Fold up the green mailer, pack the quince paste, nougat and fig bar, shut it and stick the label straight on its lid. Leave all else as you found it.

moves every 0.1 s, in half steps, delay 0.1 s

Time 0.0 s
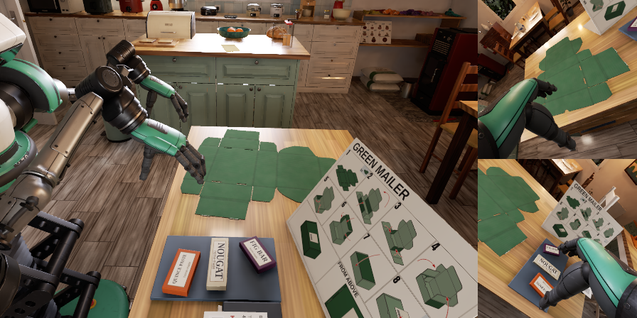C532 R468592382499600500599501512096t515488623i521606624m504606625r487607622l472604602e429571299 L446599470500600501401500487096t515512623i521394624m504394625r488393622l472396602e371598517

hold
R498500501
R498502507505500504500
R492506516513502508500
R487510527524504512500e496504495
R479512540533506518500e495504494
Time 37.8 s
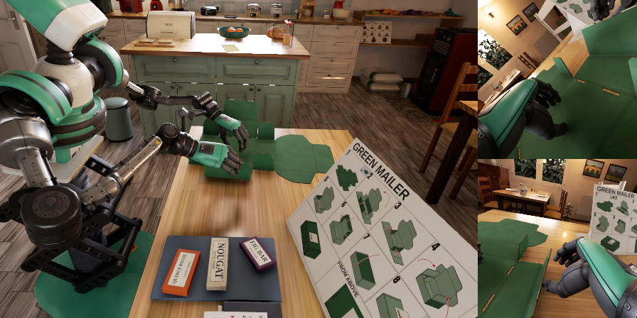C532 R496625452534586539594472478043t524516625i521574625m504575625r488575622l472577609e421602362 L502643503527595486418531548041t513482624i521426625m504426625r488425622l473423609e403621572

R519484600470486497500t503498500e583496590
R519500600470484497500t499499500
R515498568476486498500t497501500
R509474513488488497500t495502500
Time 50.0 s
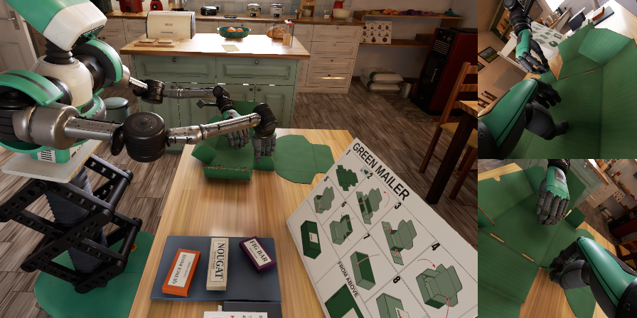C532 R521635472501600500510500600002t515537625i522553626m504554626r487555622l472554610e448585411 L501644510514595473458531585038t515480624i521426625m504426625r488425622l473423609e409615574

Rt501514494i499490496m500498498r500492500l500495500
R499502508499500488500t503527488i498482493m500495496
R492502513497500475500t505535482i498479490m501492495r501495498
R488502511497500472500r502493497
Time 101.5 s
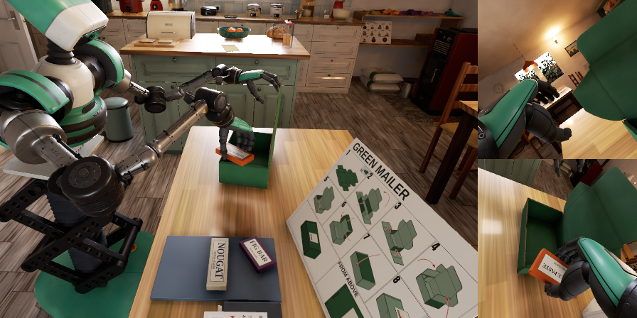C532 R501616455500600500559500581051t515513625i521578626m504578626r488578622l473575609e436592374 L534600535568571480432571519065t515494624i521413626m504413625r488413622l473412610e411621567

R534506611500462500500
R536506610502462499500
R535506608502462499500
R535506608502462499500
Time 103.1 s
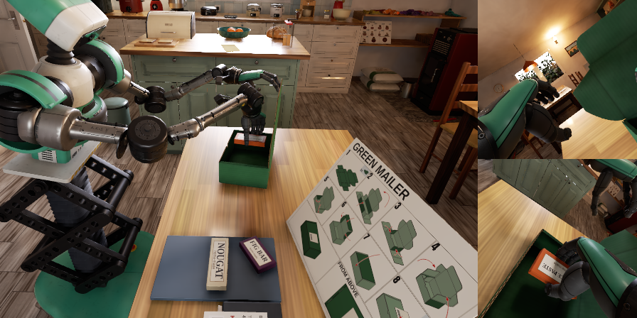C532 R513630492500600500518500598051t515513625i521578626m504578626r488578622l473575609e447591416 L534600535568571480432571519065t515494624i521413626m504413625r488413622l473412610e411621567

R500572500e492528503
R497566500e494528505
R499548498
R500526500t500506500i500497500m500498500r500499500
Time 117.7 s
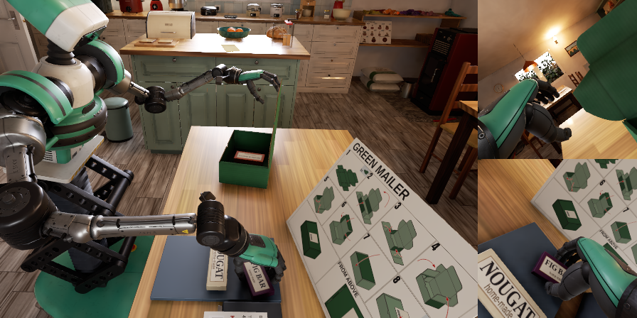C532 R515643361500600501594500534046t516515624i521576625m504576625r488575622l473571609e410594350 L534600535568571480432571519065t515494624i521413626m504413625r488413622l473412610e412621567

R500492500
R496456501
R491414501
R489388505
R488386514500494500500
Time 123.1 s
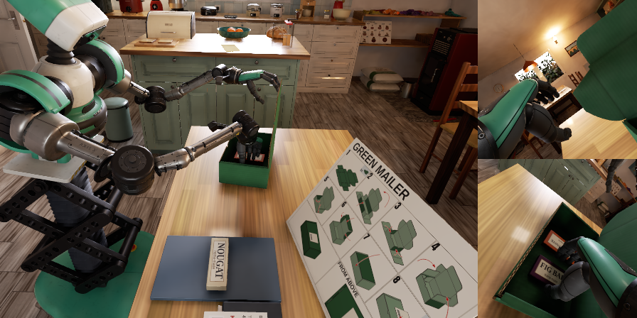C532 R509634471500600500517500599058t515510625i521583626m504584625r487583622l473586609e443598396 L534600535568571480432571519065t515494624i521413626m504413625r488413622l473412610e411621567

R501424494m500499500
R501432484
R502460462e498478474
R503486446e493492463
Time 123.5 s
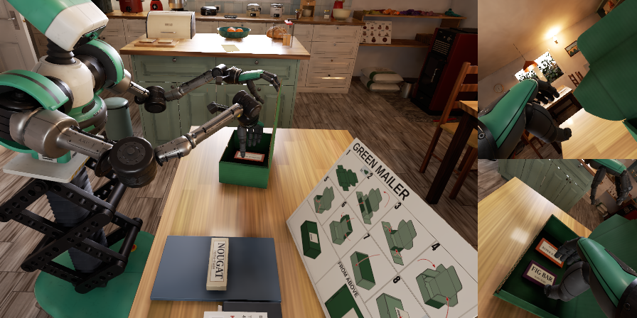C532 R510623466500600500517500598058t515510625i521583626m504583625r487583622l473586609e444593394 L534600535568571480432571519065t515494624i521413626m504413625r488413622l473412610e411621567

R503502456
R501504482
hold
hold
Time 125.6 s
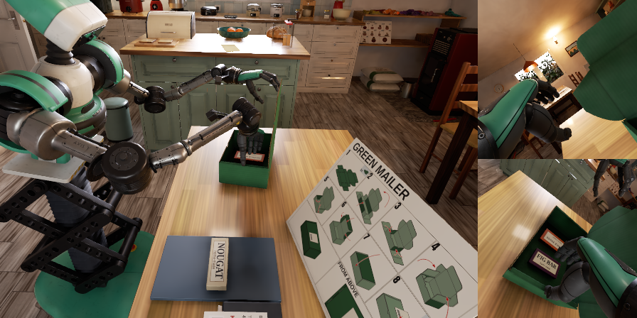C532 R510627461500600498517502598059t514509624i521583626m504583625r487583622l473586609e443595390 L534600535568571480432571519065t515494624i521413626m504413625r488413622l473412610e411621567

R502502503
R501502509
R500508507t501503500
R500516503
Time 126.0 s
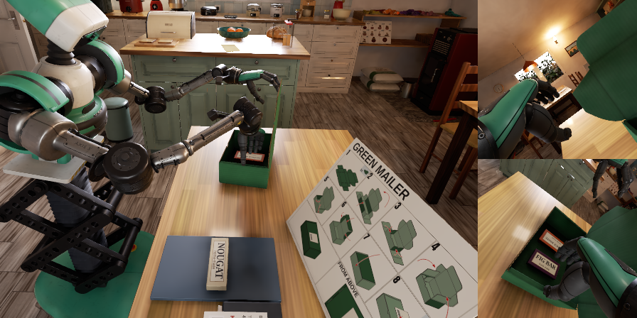C532 R510627462500600499517501599061t515508625i521583626m504583625r487584622l473586609e443595391 L534600535568571480432571519065t515494624i521413626m504413625r488413622l473412610e412621567

R500524503t501506500
R501532502
R500538500t501508500
R502544499t502509500
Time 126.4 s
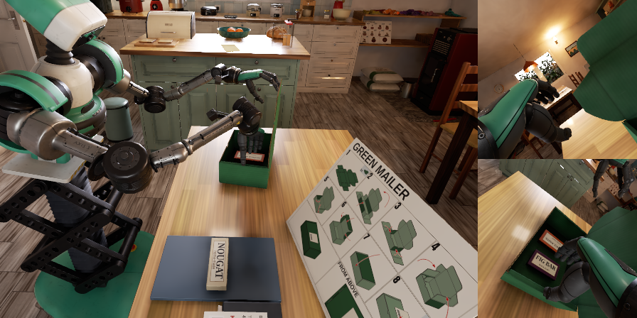C532 R510627463501600499517501598062t514506624i521583626m504583625r487583622l473586609e443595391 L533600535568570480432571519065t515494624i521413626m504413625r488413622l473412610e411621567

R502546499t502510501
Rt502512501
Rt503513501
Rt503514501
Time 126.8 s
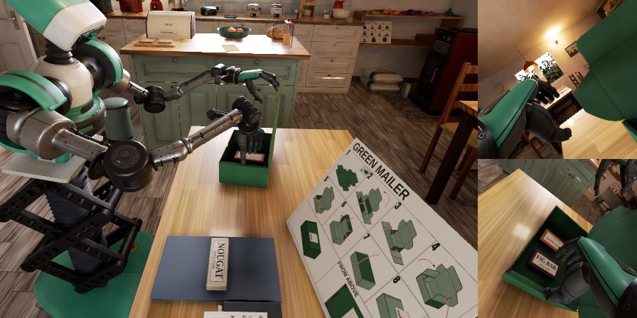C532 R510628463501600497517503598063t514505624i521583626m504583625r487584622l473586609e443595392 L533600535568570480432571519065t515494624i521413626m504413625r488413622l473412610e411621567

R502540496t503515501
R503524498t503515501
R502506499t504514500
R504502505t503513500
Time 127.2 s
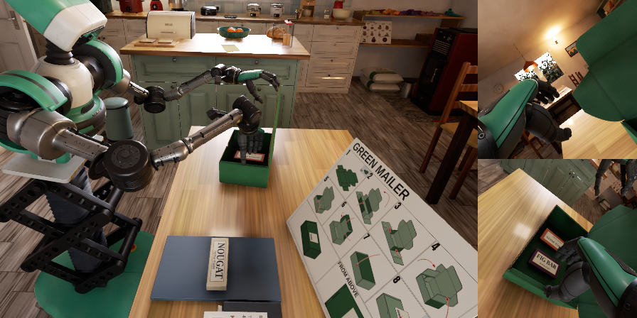C532 R510627462500600497517503598058t515510625i521583626m504583625r487584622l473586609e444594392 L534600535568571480432571519065t515494624i521413626m504413625r488413622l473412610e412621567

R501504509t503512500
R499510508
R498520507t501508499
R499528506t501508499
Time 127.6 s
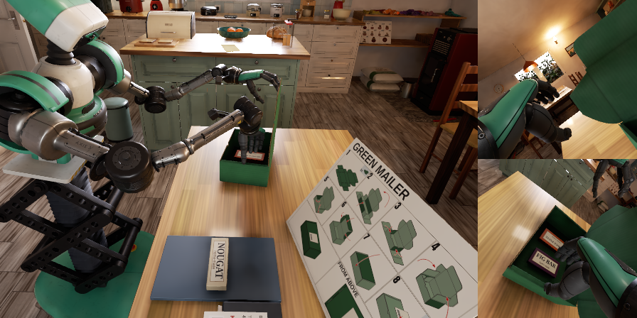C532 R510627463500600499517501598055t516513625i521583626m504583625r487583622l473586609e443595392 L534600535568570480432571519065t515494624i521413626m504413625r488413622l473412610e412621567

R500534503t501508499
R500542503t501508500
R501548502
hold
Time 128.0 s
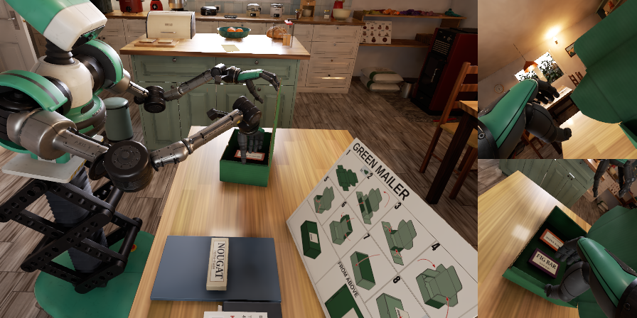C532 R510627464501600498517502598058t514510624i521583626m504583625r487584622l473586609e444595393 L533599535568570480432571519065t515494624i521413626m504413625r488413622l473412610e411621567

R502548499t503509500
hold
hold
R503516498e493506488
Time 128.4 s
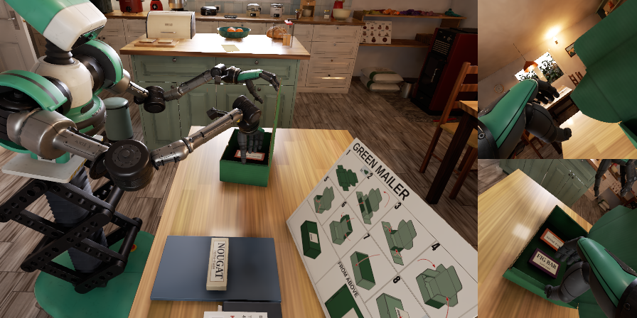C532 R510628464500600497517503598058t514510624i521583626m504583625r487584622l473586609e444595393 L533600535568570480432571519065t515494624i521413626m504413625r488413622l473412610e411621567

R503490498
R503482500t504509501
R500480503
R496490505t499497500
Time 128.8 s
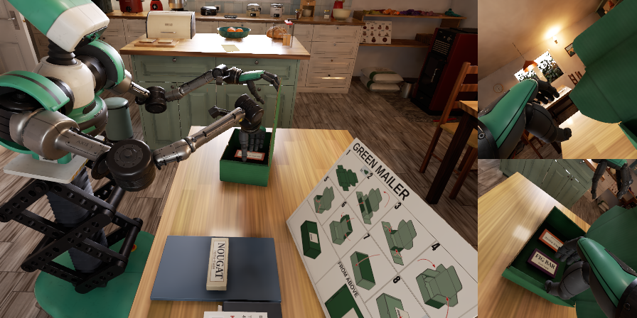C532 R511625464500600500517500599049t518519625i521583626m504583625r487584622l473586609e444593392 L534600535568571480432571519065t515494624i521413626m504413625r488413622l473412610e412621567

R498496507t498492500
R500508507
R502516503t498495500
R500522500
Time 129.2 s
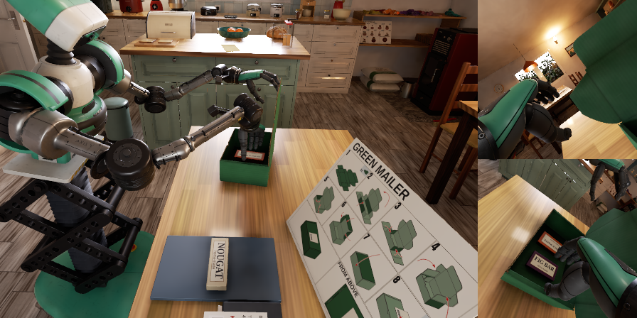C532 R510626465500600500517500599057t516512625i521583626m504583625r487584622l473586609e444594392 L534600535568571480432571519065t515494624i521413626m504413625r488413622l473412610e411621567

R499522498
R499528498
R500536497t500499500
R502544496t501500500
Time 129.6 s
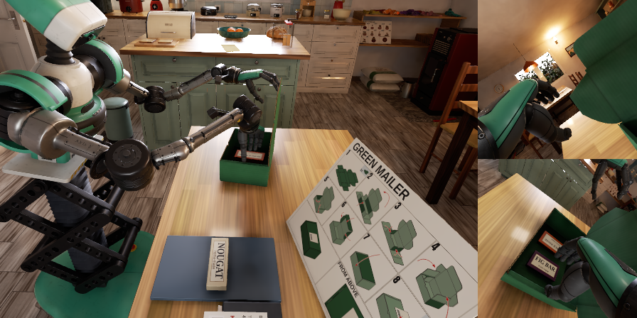C532 R510627465501600500517500599059t514509624i521583626m504583625r487584622l473586609e444594393 L533600535568570480432571519065t515494624i521413626m504413625r488413622l473412610e411621567

R504552495
R502552493t502501501
hold
Rt503502502
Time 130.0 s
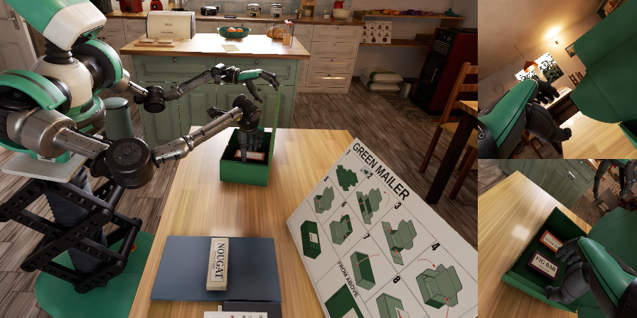C532 R510627466501600497517502598060t513509623i521583626m504583625r487584622l473586609e444594394 L533600535568570480432571519065t515494624i521413626m504413625r488413622l473412610e411621567

Rt503503502
Rt504503502
hold
Rt504503502
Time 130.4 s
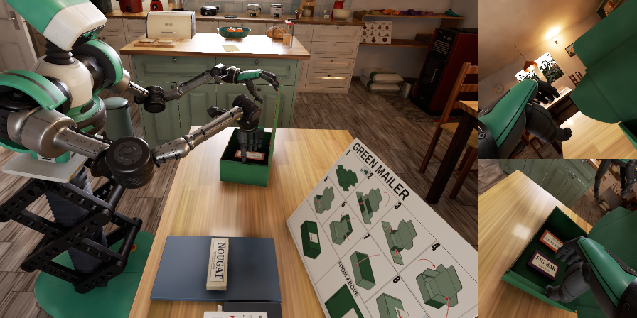C532 R510627466501600497517503598059t514509624i521583626m504583625r487584622l473586609e444594394 L533600535568570480432571519065t515494624i521413626m504413625r488413622l473412610e411621567

hold
Rt504503501
Rt505503501
hold
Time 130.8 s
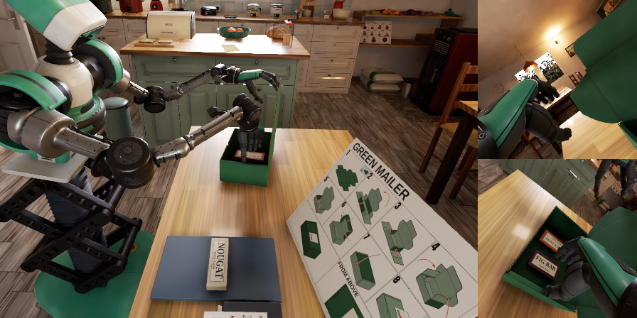C532 R510627466501600497517503598058t514510625i521583626m504583625r487584622l473586609e444594394 L533600535568570480432571519065t515494624i521413626m504413625r488413622l473412610e411621567

hold
hold
R502510493
R501472492t503503500i500498500m500498500r500498500l500498500
R501430492t502502500
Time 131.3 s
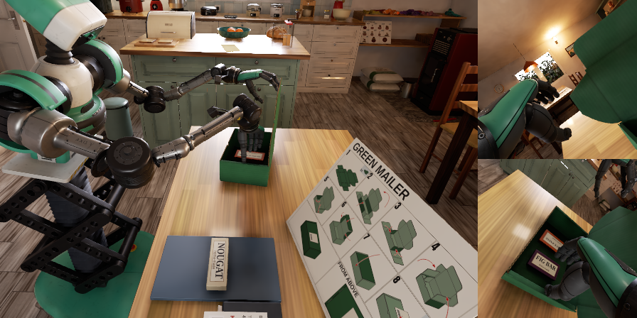C532 R510627465499600497517504598056t516512625i521583626m504583625r487583622l473586609e444593393 L534600535568571480432571519065t515494624i521413626m504413625r488413622l473412610e411621567

R497402482t499508499i500494500m500497500e503458483
R487418452t498499499i500499500m499500500
R482448421502502499500i500501500
R483476406500514500500
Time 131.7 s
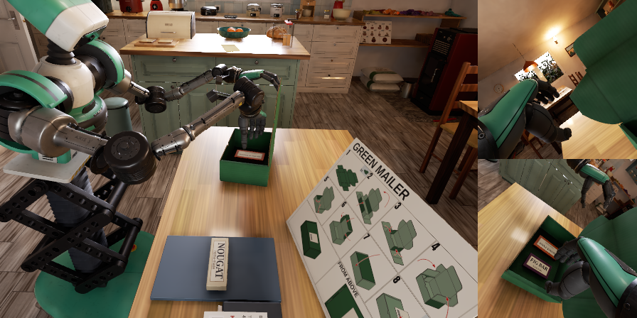C532 R509610458500600500517500599049t516516624i521579626m504581625r487582622l473584609e443588386 L534600535568570480432571519065t515494624i521413626m504413625r488413622l473412610e411621567

R486486406501524502500
R485494412501532502500
R483494416498536501500
R483496416498538501500
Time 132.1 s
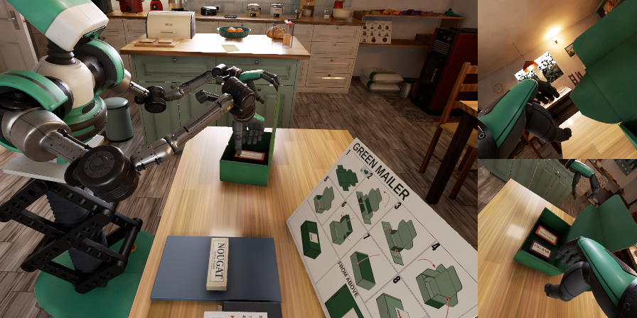C532 R506608440500600501534499594054t515512624i521581626m504582625r487582622l473584609e435589371 L534600535568571480432571519065t515494624i521413626m504413625r488413622l473412610e411621567

R485498415500538500500e446494433
R485500415500538500500
R485500415500538500500
R485500415501538502500
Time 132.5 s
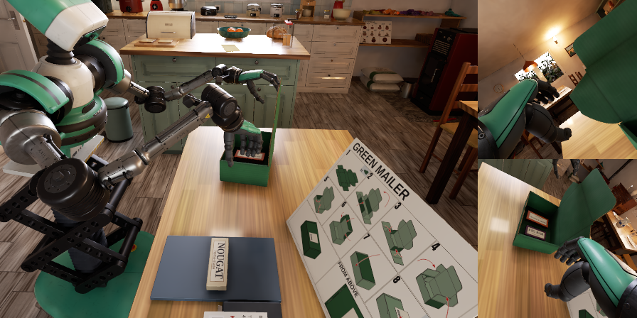C532 R503607422501600500559500581054t515512624i521581626m504582625r487582622l473584609e423588358 L534600535568571480432571519065t515494624i521413626m504413625r488413622l473412610e411621567

R485502415501538502500
R485502415498538501500
R483506416498538501500
R483506416500538500500
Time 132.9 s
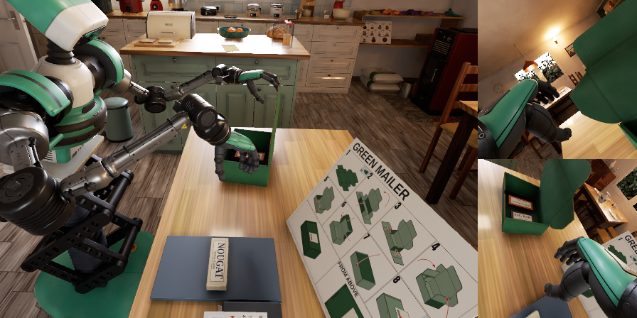C532 R500607405500600500578500562054t515512624i521581626m504582625r487582622l473584609e411586349 L534600535568571480432571519065t515494624i521413626m504413625r488413622l473412610e411621567

R483508416500538500500
R483510416500538500500
R485514415500538500500
R484522417500536500500
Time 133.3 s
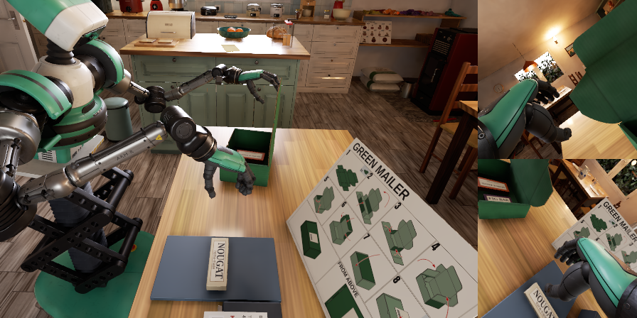C532 R496609387500600501592499539054t515512624i521581626m504582625r487582622l473584609e399582343 L534600535568571480432571519065t515494624i521413626m504413625r488413622l473412610e411621567

R486532423498536501500
R488550439498538501500
R492566459500538500500
R496582478500530500500
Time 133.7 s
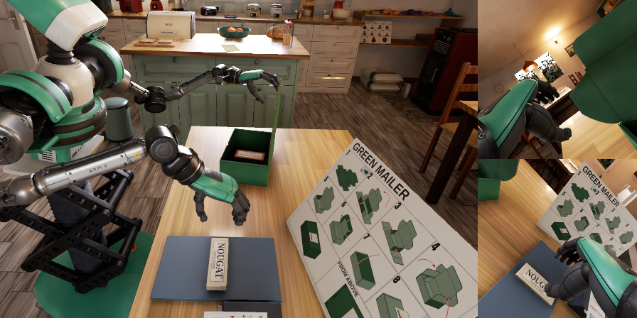C532 R494617373500600500599500513054t515512624i521581626m504582625r487582622l473584609e390579340 L534600535568571480432571519065t515494624i521413626m504413625r488413622l473412610e411621567

R500586493500520500500
R500558500500510500500
R500524503
R498502501
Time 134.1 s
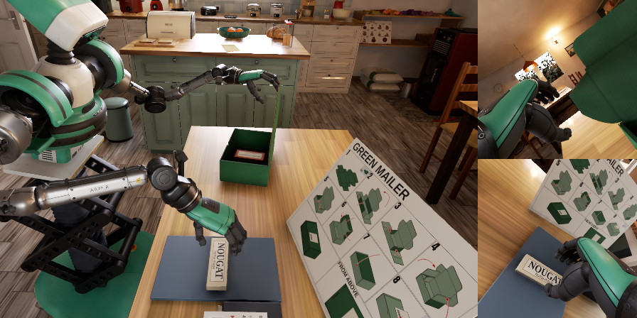C532 R494631371500600501600500500054t515512624i521581626m504582625r487582622l473584609e390580340 L534600535568571480432571519065t515494624i521413626m504413625r488413622l473412610e411621567

hold
R500502500
R500526503
R499552506
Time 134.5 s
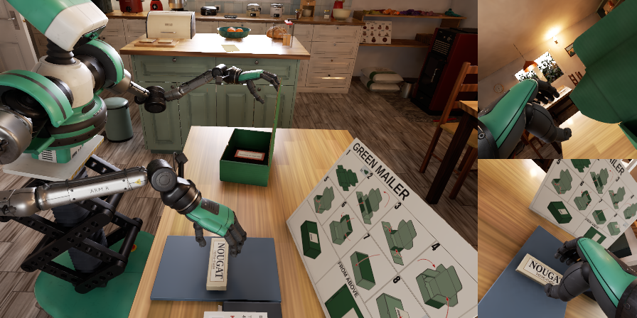C532 R493631371500600501600500500054t515512624i521581626m504582625r487582622l473584609e390581341 L534600535568571480432571519065t515494624i521413626m504413625r488413622l473412610e411621567

R499562506500498500500
R501554502
R500532500
hold
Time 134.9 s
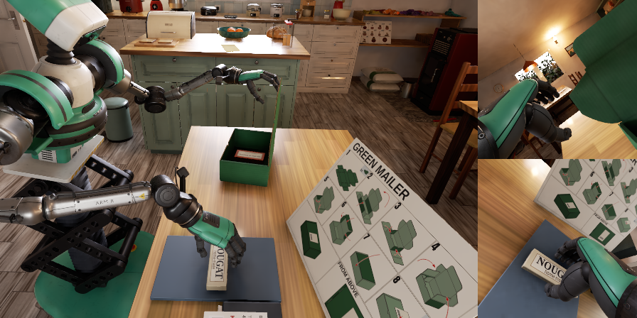C532 R493643372500600501600500501054t515512624i521581626m504582625r487582622l473584609e390583341 L534600535568571480432571519065t515494624i521413626m504413625r488413622l473412610e411621567

hold
Rt500503500i500497500m500497500r500497500l500498500
Rt500505500i500495500m500495500r500495500l500496500
Rt500505500r500495500l500496500
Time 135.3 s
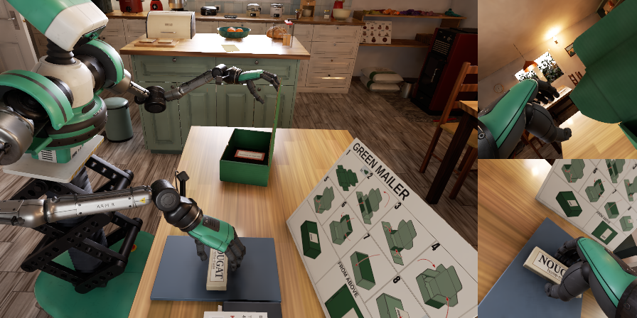C532 R493643372500600501600500501050t515514624i521579626m504579625r487579622l473582609e390583341 L534600535568571480432571519065t515494624i521413626m504413625r488413622l473412610e411621567

Rt500504500i500495500m500495500r500495500l500496500
Rt500504500i500495500m500495500r500495500l500496500
Ri500494500m500495500r500495500l500496500
Rt500499500i500499500m500495500r500495500l500496500
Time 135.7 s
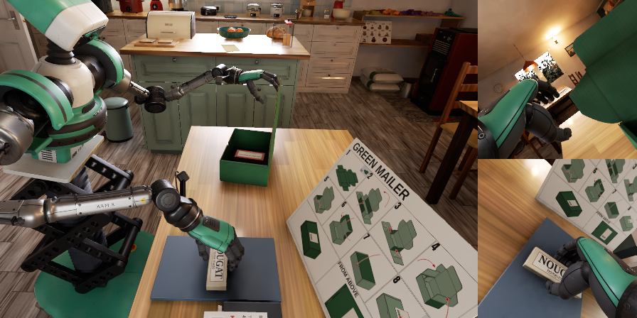C532 R493643372500600501600500501041t515517624i521573626m504573625r487573622l473576609e390583341 L534600535568571480432571519065t515494624i521413626m504413625r488413622l473412610e411621567

Rt500503500i500498500m501500500r500495500l500494500
Rt500509499i500497499r500499500
Rt500514498i500494499m500500499r500499500
Rm500498499
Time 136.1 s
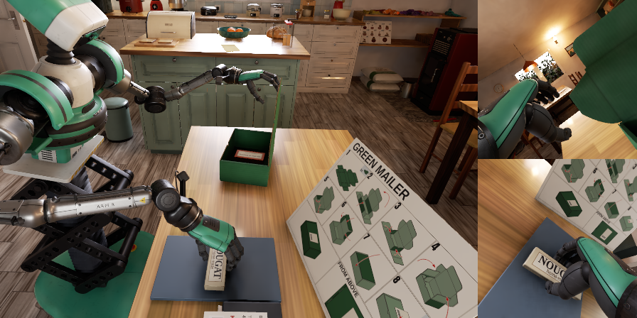C532 R493643372500600501600500501040t516518624i521573626m504574625r487572622l473571609e390583341 L534600535568571480432571519065t515494624i521413626m504413625r488413622l473412610e411621567

Rt500512498i500493499m500496499l500498500
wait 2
R500456500
R498410501
R501384509
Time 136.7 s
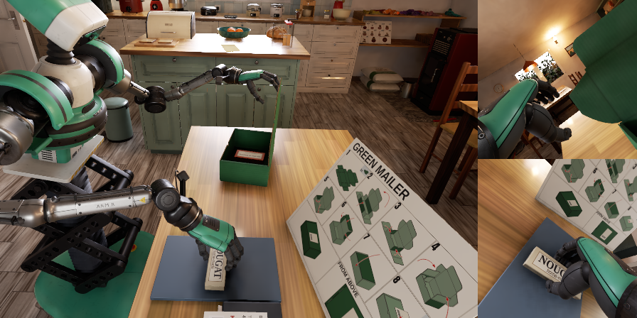C532 R494638372500600501600500501039t516519624i521573626m504573625r487572622l473569609e390581341 L534600535568571480432571519065t515494624i521413626m504413625r488413622l473412610e411621567

R502390523498502501500e513486501
R509412550e536502508
R516434580500504500500
R519460600500504500500
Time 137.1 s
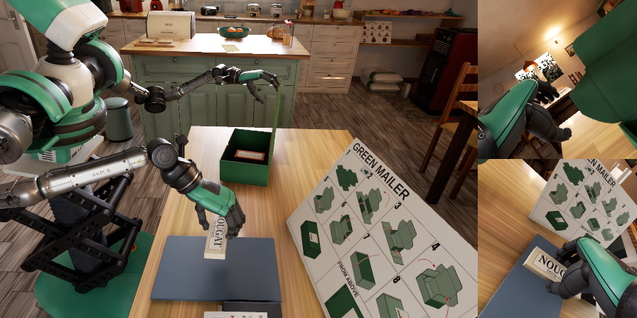C532 R494618379500600500600500500039t516519624i521573626m504573625r487572622l473569609e396581342 L534600535568571480432571519065t515494624i521413626m504413625r488413622l473412610e411621567

R519474607500506500500
R518486610500506500500
R520492612500506500500
R518496613500504500500
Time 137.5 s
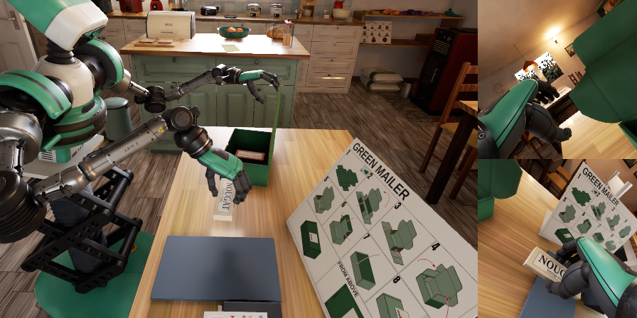C532 R499613404500600500600500495039t516519624i521573626m504573625r487572622l473569609e413588350 L534600535568571480432571519065t515494624i521413626m504413625r488413622l473412610e411621567

R518500613500504500500t499512498r501497499e578516559
R518504610500504500500e574512565
R518504610500504500500e571510570
R518508610500506500500e567510578
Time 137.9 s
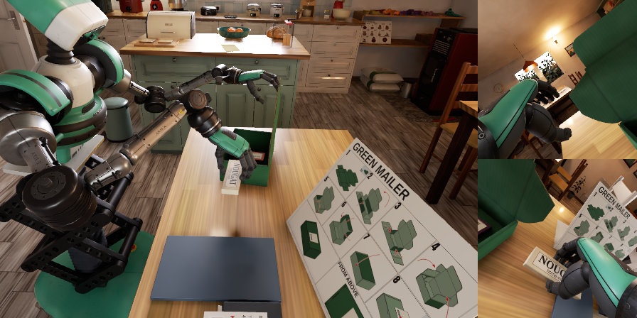C532 R502614424500600500600500492039t515519624i521573626m504573625r488572622l473569609e428591364 L534600535568571480432571519065t515494624i521413626m504413625r488413622l473412610e411621567

R518506610500506497500e562506581
R518508610500504497500e555504586
R518508610500504500500e552502591
R518506610500504500500e545498596
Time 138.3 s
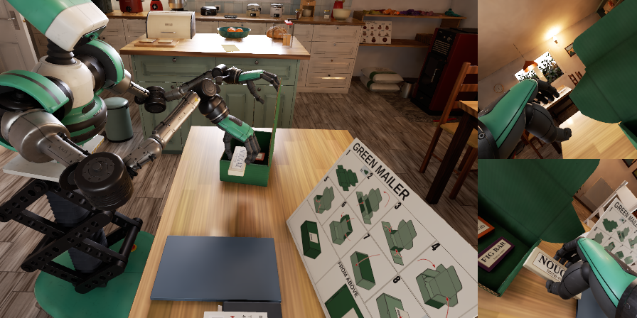C532 R506616446500600500599500489039t515519624i521573626m504573625r488572622l473569609e440592382 L534600535568571480432571519065t515494624i521413626m504413625r488413622l473412610e411621567

R517508611500506500500e537494599
R517506611
R518506610500504497500
R518508610500504497500
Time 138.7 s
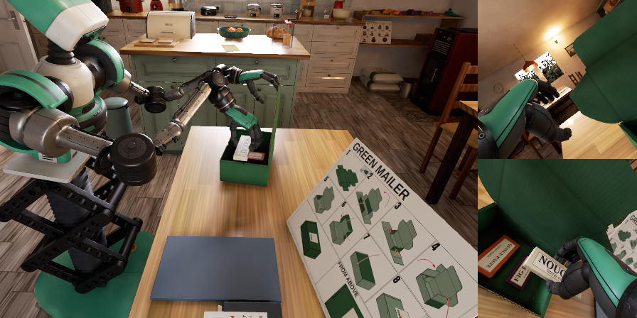C532 R511618472500600500599500485039t515519624i521573626m504573625r488572622l473569609e447591403 L534600535568571480432571519065t515494624i521413626m504413625r488413622l473412610e411621567

R518508603502506499500
R511504566
R503500525
hold
